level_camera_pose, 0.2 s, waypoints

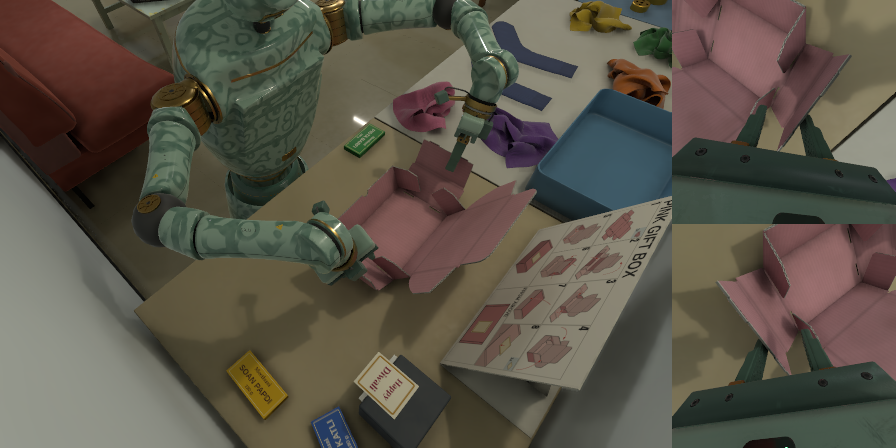R 22 687 377, 28 90 32, 78 -41 46, 48. L 254 686 646, -28 90 -33, 35 42 84, 48. Base. Camera 1597, -3 82 57, 100 3 0
R505672344528590532578459546048 L564671411472590467535542584048 B500500500

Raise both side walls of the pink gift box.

R500673337528590532581459543052 L570672418473590467532541586052
